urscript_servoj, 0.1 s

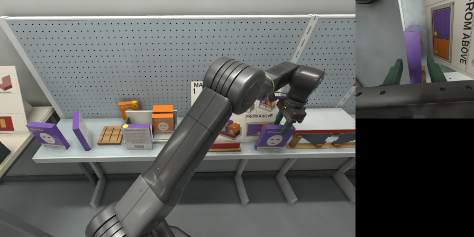R joints 86 57 38 0 84 -139, 47 -693 149, 0 0 -100, 80 -60 0, 47. Torso joints 385. Base. Head -36 42. Camera -103 -53 653, 60 -43 -67, -59 -81 0
servoj([1.4950, 0.9992, 0.6717, -0.0010, 1.4726, -2.4246])
rq_move(147)
set_torso([0.385])
set_base([0.000, 0.000, 0.0000])
set_head([-0.6289, 0.7391])

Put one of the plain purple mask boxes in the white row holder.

servoj([1.4948, 1.0034, 0.6816, -0.0010, 1.4580, -2.4242])
set_base([0.000, 0.000, 0.0004])
